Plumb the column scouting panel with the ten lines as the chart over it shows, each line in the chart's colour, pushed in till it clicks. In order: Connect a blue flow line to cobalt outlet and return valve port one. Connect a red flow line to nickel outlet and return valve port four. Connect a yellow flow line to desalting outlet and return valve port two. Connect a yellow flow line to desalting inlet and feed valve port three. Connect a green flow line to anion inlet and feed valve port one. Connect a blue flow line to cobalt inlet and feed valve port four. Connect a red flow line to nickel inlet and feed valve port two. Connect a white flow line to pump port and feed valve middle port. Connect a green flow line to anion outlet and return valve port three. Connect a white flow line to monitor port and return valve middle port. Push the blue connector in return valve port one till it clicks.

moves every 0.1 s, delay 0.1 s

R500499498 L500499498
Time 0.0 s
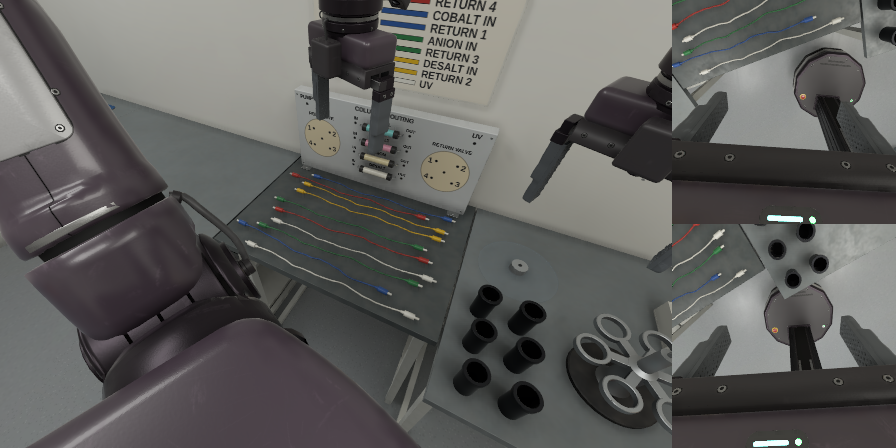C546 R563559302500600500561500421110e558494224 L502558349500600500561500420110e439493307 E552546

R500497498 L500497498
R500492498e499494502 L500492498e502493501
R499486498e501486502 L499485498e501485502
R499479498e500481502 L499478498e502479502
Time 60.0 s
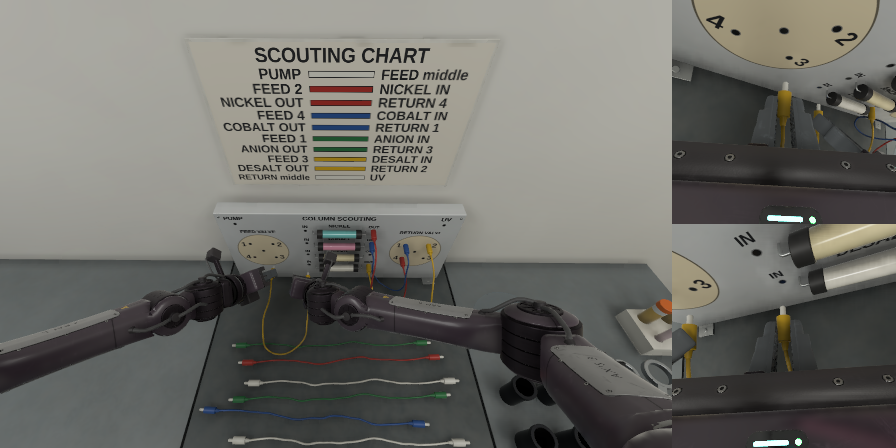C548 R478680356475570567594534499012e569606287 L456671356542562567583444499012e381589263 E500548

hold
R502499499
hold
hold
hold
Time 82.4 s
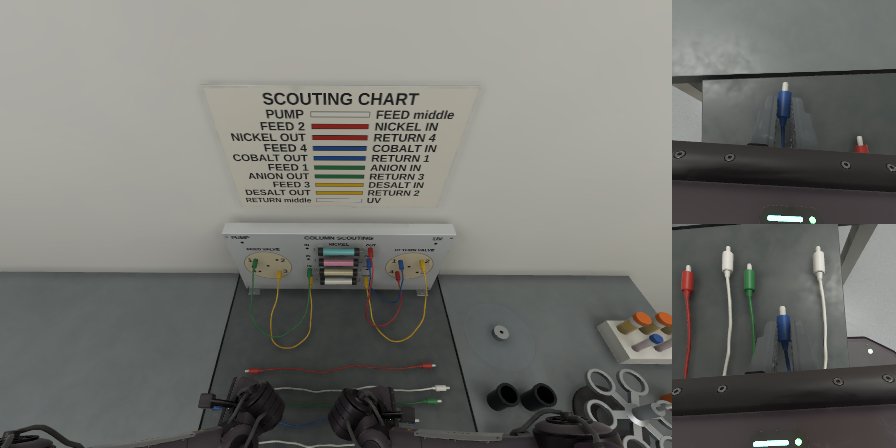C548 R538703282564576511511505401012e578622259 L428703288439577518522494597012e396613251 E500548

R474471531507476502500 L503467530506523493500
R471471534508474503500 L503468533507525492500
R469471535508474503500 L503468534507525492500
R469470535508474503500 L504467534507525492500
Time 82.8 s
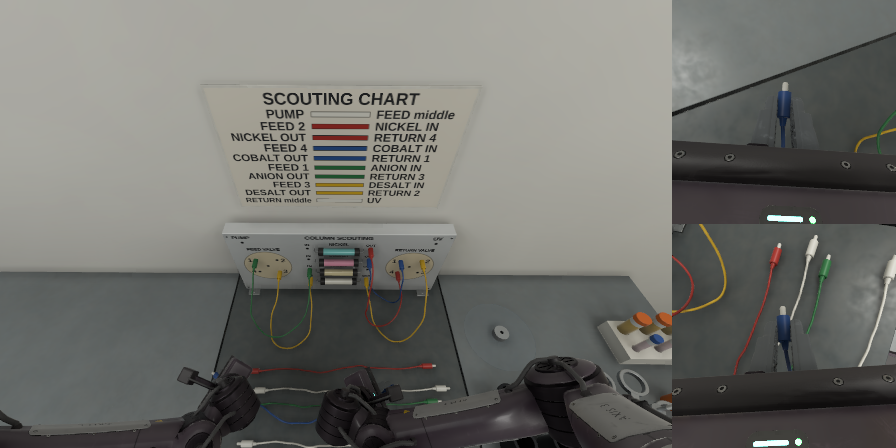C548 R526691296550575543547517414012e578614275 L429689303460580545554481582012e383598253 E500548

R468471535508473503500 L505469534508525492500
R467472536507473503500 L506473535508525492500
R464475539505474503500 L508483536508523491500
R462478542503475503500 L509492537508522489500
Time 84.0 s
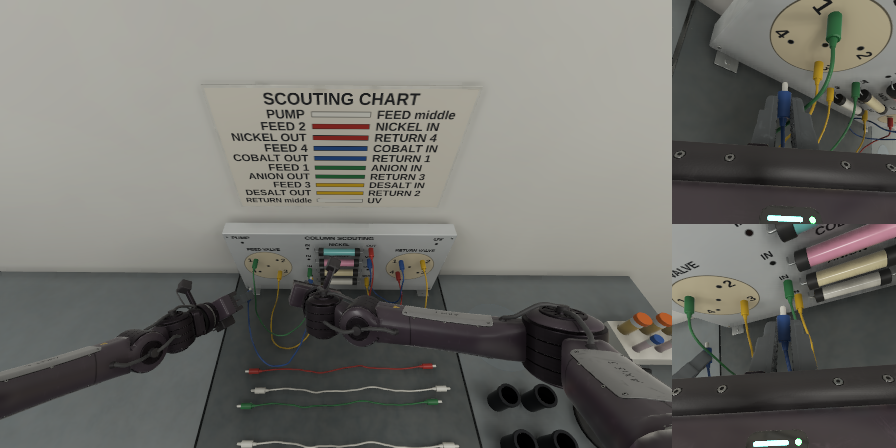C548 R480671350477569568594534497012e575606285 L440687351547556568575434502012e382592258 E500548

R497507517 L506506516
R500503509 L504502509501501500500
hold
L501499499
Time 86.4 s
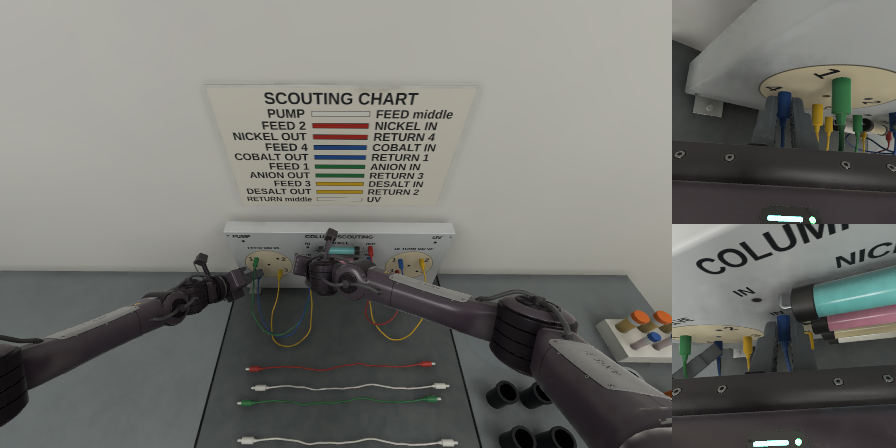C548 R479673369475571566594534500012e567605292 L442689370552556565574433499012e391598272 E500548

R502499505502501501500e502497502 L500497505502498500500e498498499
R502499502 L500498502e498498500
R502499500501500500500 L500499500
hold
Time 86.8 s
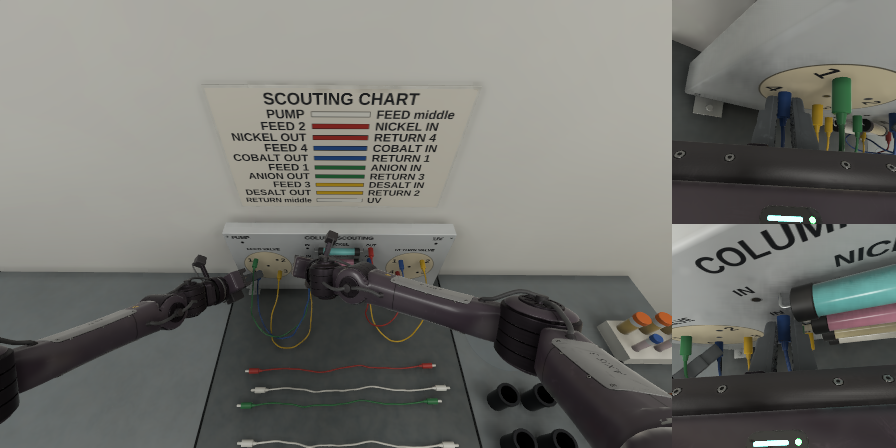C548 R479673367474570566594534500012e569605289 L442689367551555565574433499012e390597269 E500548

hold
R501499499500500500500 L501499499500500500500
hold
hold
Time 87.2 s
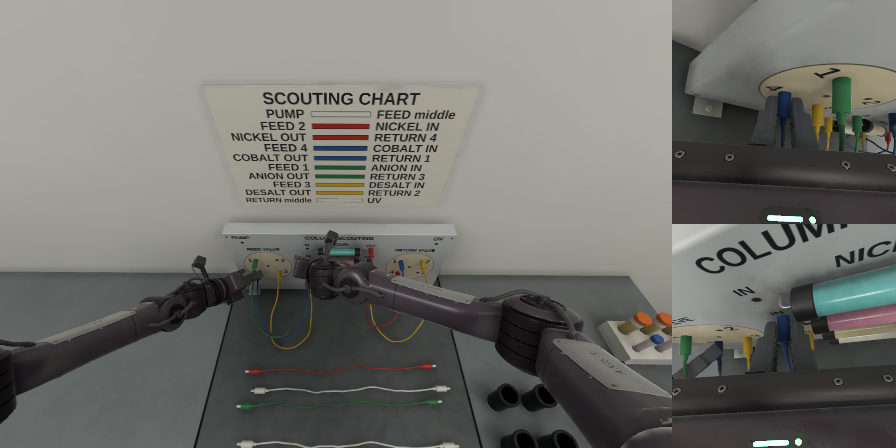C548 R479673366474570566594534500012e569605289 L442689367552555565574432499012e390597268 E500548

hold
R501499498500500500510 L501499498500500500510
R501499498500500500507 L501499498500500500507
hold
hold
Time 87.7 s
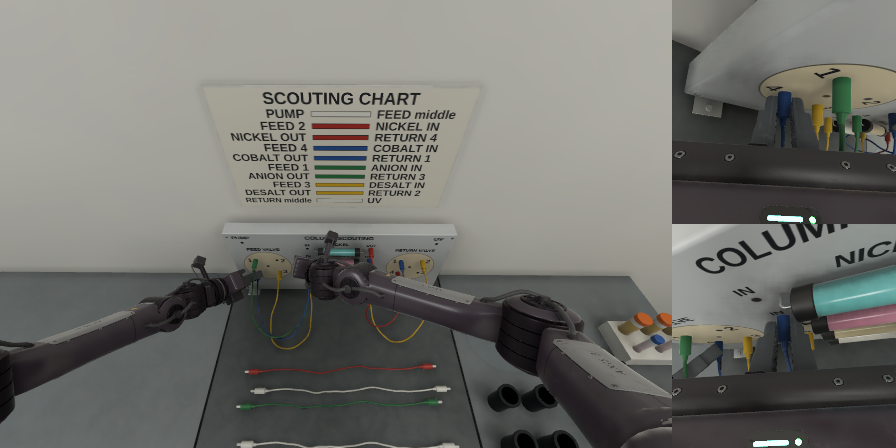C548 R479673366474570566594534500020e569605288 L442689366552555565574432499022e390597267 E500548

hold
R503496496501500500500 L499496496501499501500
R504493491 L496493491
R509489481501502500500 L491489481499499501500
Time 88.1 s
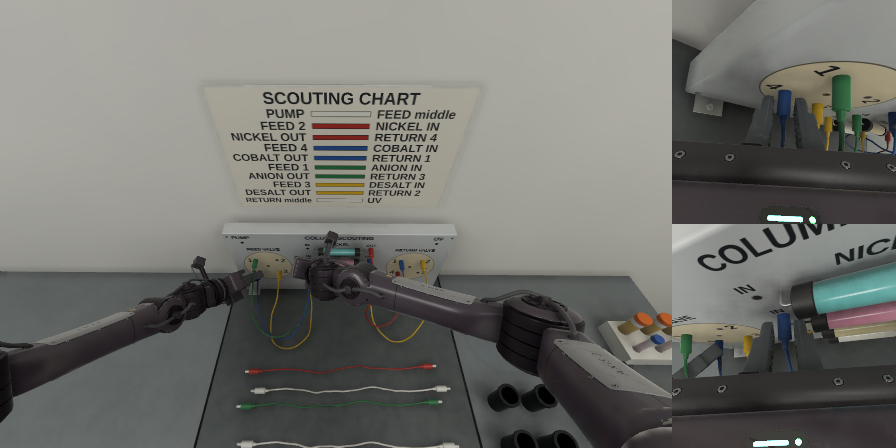C548 R480672364474570567594534500019e571605288 L441688365551555566574433499019e388596266 E500548

R514487471500503499500 L487485470498498502500
R523490463499506499500e524500490 L484482460497495503500
R531494458499510498500e526498489 L483482455495492505500
R539501455499515497500 L488487456493488506500
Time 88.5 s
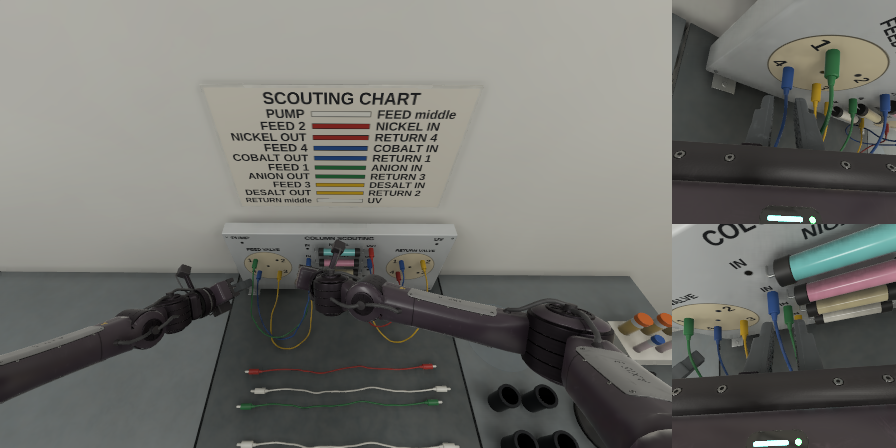C548 R487668351480571568594533493019e582604283 L435682351545560567577436506019e377586255 E500548

R545507455499518496500 L495493461493484507500
R548511456499521496500 L503500468494482508500
R549511456499523495500 L509505474495481508500
R549510455498525495500 L512508477495480507500
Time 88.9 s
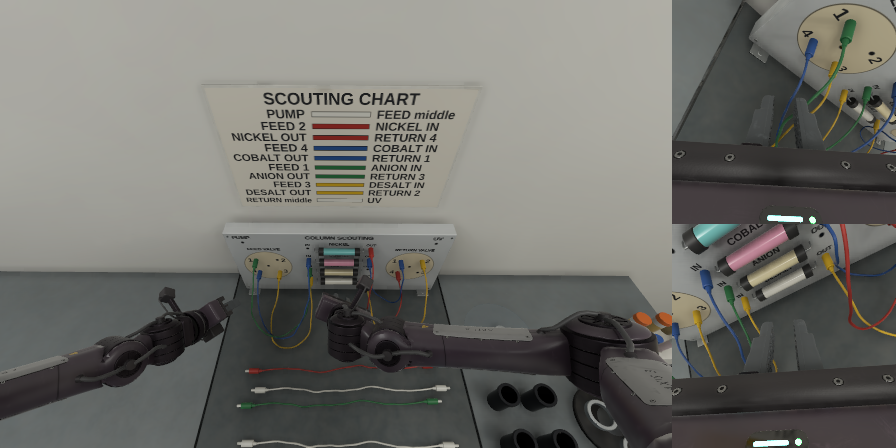C548 R506671332504572569590527466019e589602282 L433680336521570568578446531019e374583250 E500548

R549510454498525495500 L514509478495479508500e512522509
R550513456499524495500 L513510478496479508500
R551516461498524495500 L512510478496480508500
R551523468497524496500 L510511479494481509500
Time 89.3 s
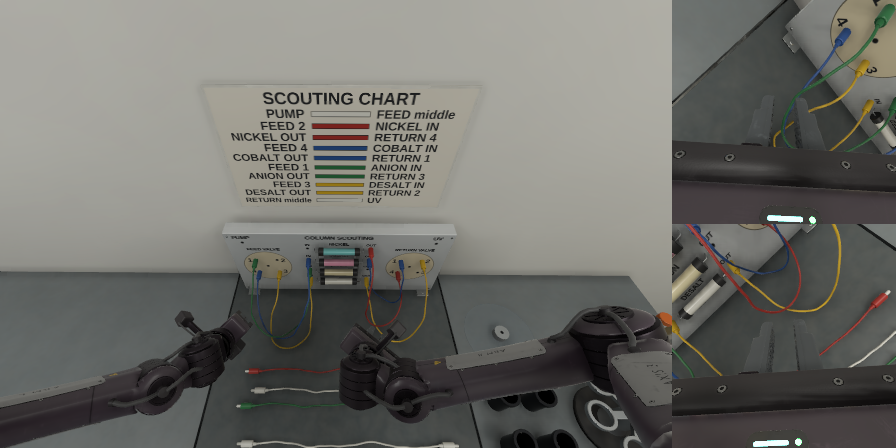C548 R527676313532573560574520436019e592601281 L438685326492576565569458558019e381594253 E500548

R552530475496522497500 L508511482494481509500
R552534482495521497500 L506512483494482509500
R551537486494521497500 L504512484493483509500
R550537488495521497500 L504513484493483509500
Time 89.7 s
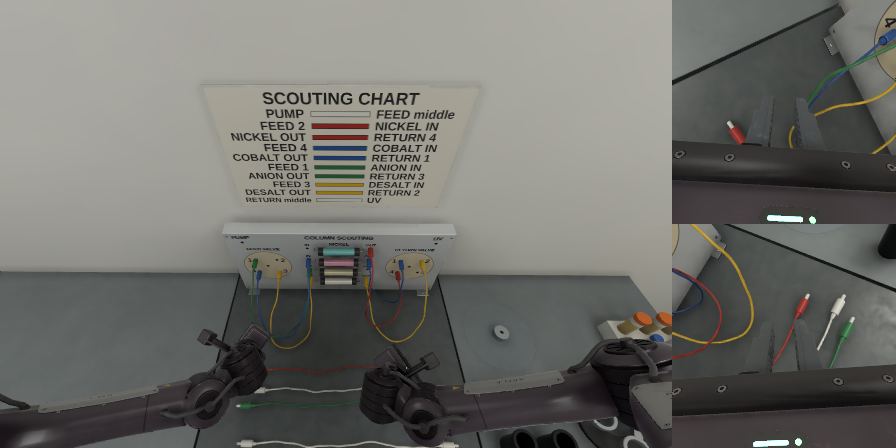C548 R549690303553575540549512413019e597608266 L441690319465578551555473579019e391606259 E500548

R548536488495520497500 L504513484493482509500
R539531492495519498500 L503515485492481508500
R527524498496518499500 L503518485492481508500
R509515507498515499500 L502519487492484507500
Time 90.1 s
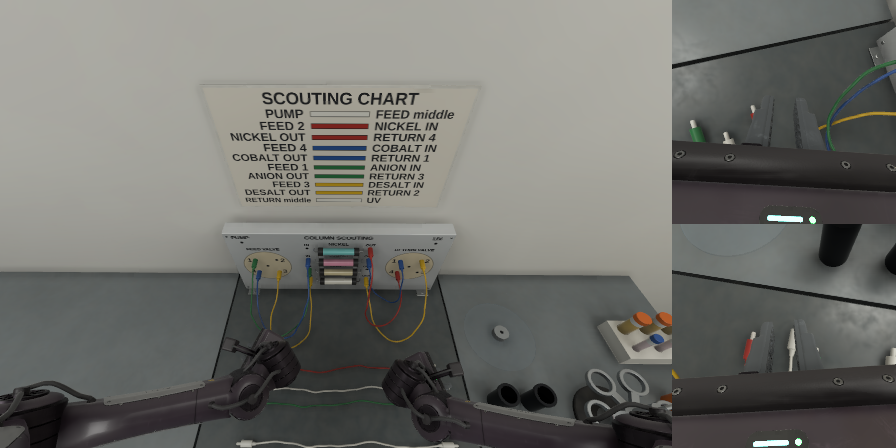C548 R568705299565575515520503402019e594617250 L442697313444577529533488594019e405616260 E500548

R492508516499511499500 L501517490494486505500
R480503521500508500500 L500513493496490503500
R475501522500505500500 L499509495497494502500
R479501517500503500500 L499505497498496501500
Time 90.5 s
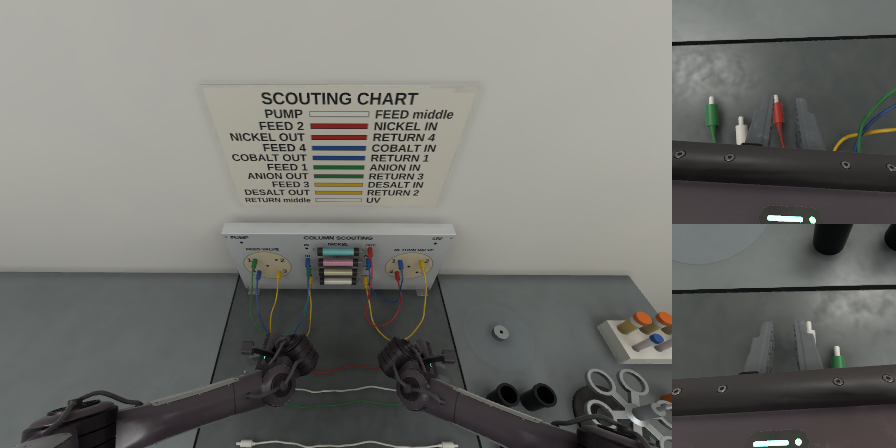C548 R565709306567575503504501400019e581622254 L443704309434574511515498599019e415621259 E500548

R486500511 L500502498500498501500
R493499505 L501500498500499501500
hold
hold
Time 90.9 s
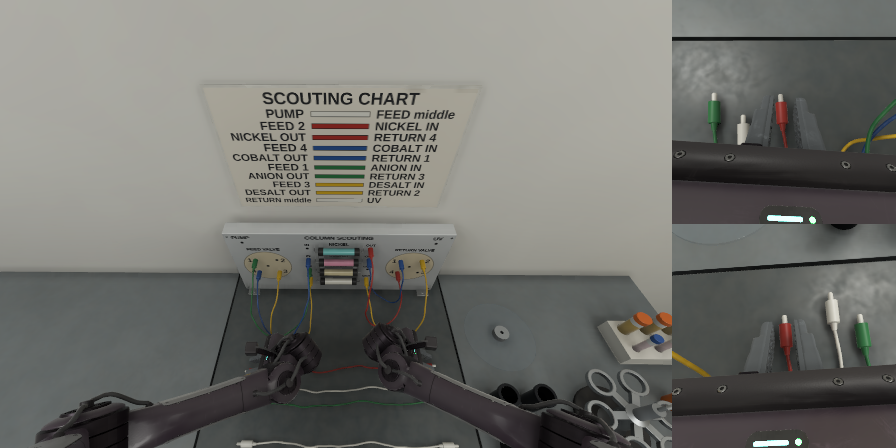C548 R560709311567574502502500400019e577623256 L443705308433574508512500599019e417622259 E500548

hold
R499500500
hold
L499500500
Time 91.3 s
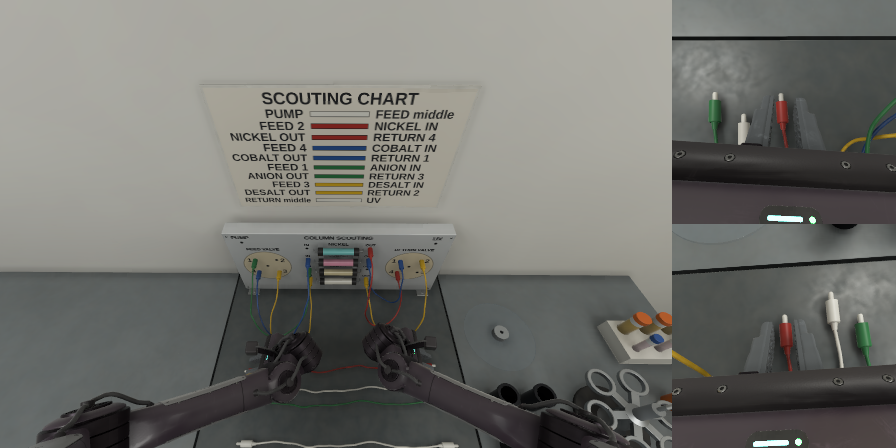C548 R559709311567575502503501400019e577623256 L443705308433574508512500599019e417622259 E500548

L498499500
L499499499
hold
hold
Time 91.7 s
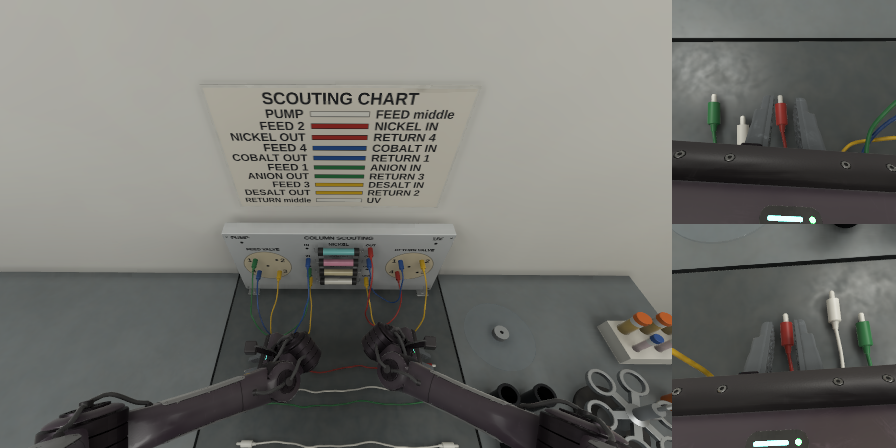C548 R559709311567575502503501400019e577623256 L443705308433574508512500599019e417622259 E500548

L501503499500498499500
R500501498 L501507499500495499500
R500503498 L501511498500492500500
R500504498 L501513498501491500500
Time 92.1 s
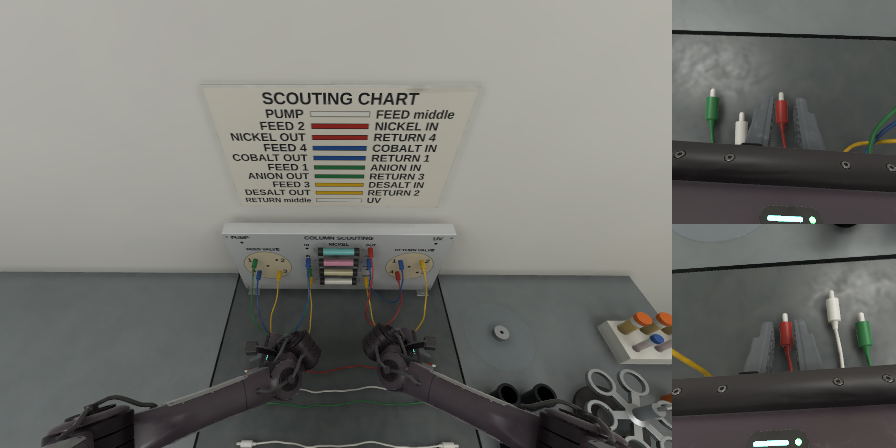C548 R559710311567575502503501400019e576623256 L443708308433574503505500600019e421623258 E500548

R500507498 L501513499501493499500
R500509498 L500511499
R499507499 L500508498500499500500
R499504500 L500505499
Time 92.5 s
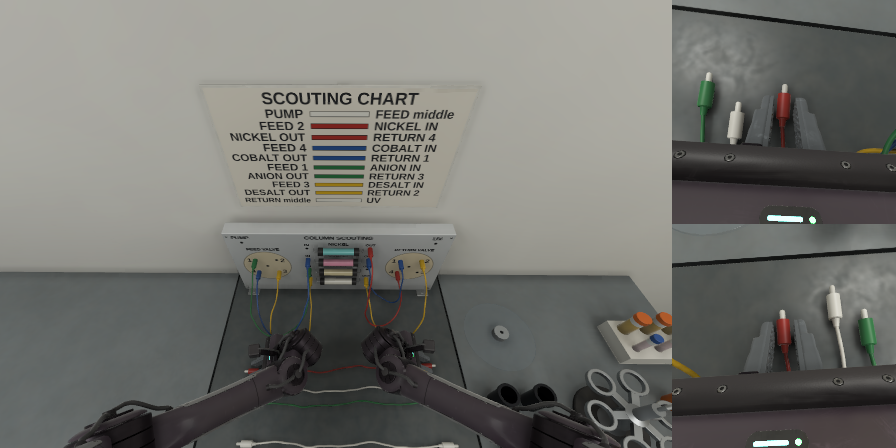C548 R559713310567575502502501400019e574624256 L443713308433574499498500600019e426625257 E500548

R500502500
L500500499
hold
R500499499500500500481 L500499499500500500481
hold
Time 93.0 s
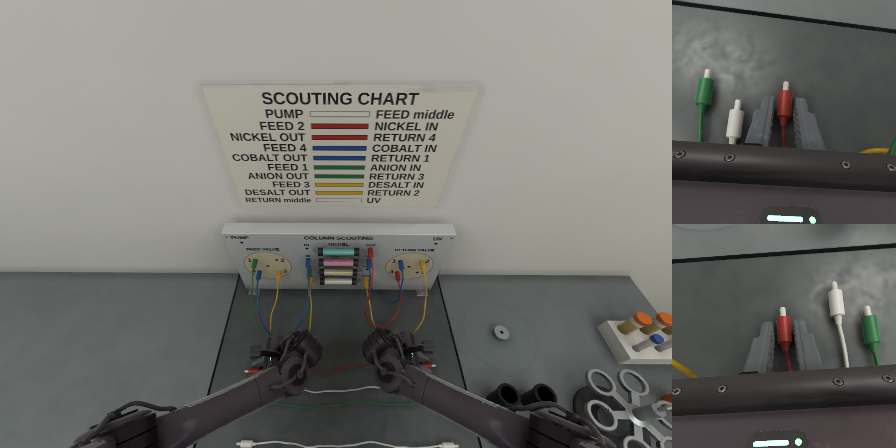C548 R559714311567575502503501400019e573624256 L443714308433574499498500600019e426625257 E500548

hold
hold
hold
hold
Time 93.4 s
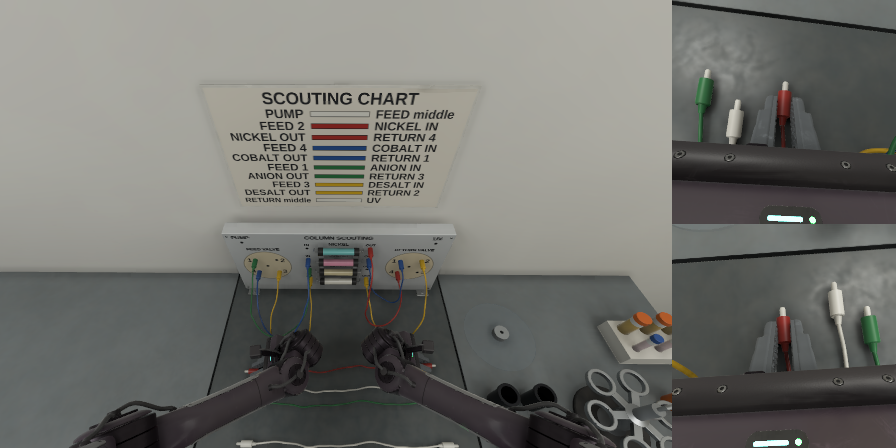C548 R559714311567574502503500400012e573624256 L443714308433574499498500600012e426625257 E500548

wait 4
R499499499
hold
R499499499
hold
hold
R499495499500498500500 L500495499500502500500
R499489498500497500500 L500490499501503499500
R498481497501494501500 L500481497502506498500
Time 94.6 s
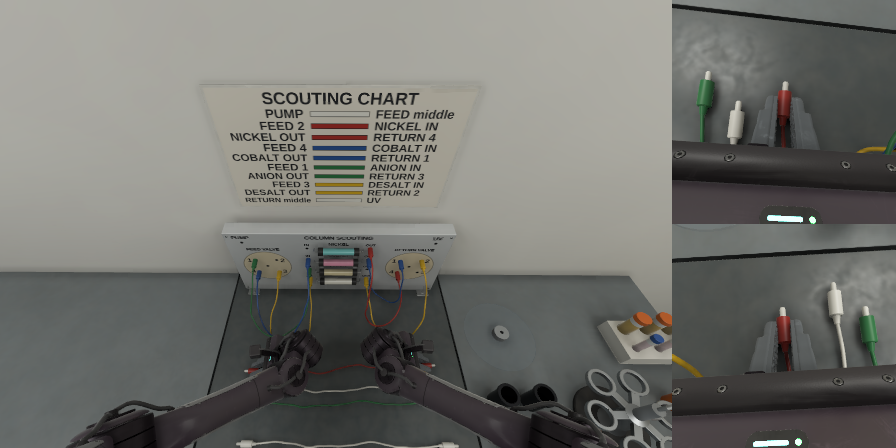C548 R559712310567575504505500400012e575624256 L443712308434575501500499600012e424625257 E500548

R495473497503491502500 L501473496503510497500
R487468499504487502500 L502469499505514496500
R479467502505483502500 L503469504506518495500
R470470508507481503500 L502471511506521494500
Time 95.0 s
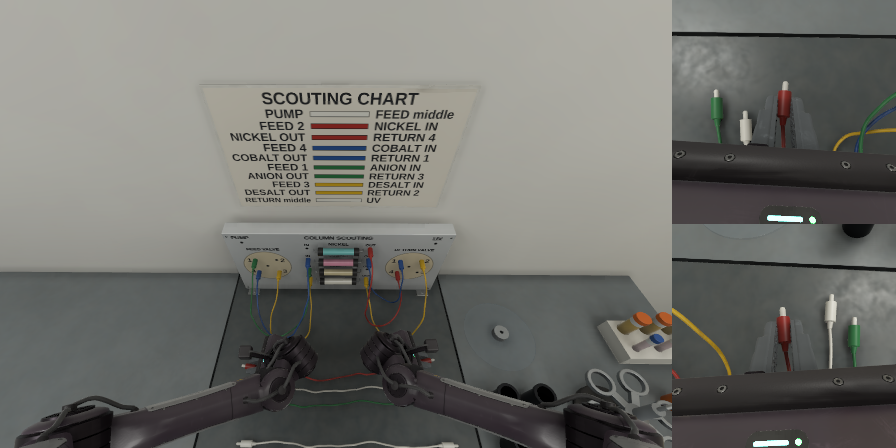C548 R553699311561576521525507403012e587617260 L444699308441578520521491597012e408618259 E500548

R463473513508480504500 L502475517506523493500
R459474516509479504500 L503477519507524493500
R458474517510479504500 L503476519508524493500
R457474517509479504500 L504476519508524493500e469473497
